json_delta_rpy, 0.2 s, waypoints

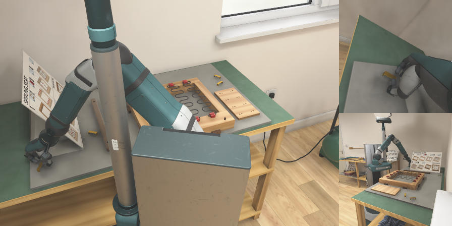R 124 574 17, 0 2 -100, 14 99 2, 11, tips 17 29 106, 18 65 107, 6 44 74. Base. Camera -540 -33 830, 78 14 -61, 17 -99 -1

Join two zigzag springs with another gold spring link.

{"arm": {"position": {"x": -5.6, "y": -5.1, "z": 21.9}, "rotation": {"roll": 0.2, "pitch": -0.1, "yaw": 0.3}, "thumb": {"thumb_x": 0.0, "thumb_y": -0.2, "thumb_z": 0.1}, "index": {"index_x": -0.1, "index_y": 0.4, "index_z": 0.9}, "middle": {"middle_x": 0.0, "middle_y": -0.1, "middle_z": -0.4}}, "base": {"forward": 0.1, "left": 0.0, "turn_left": 0.0}}
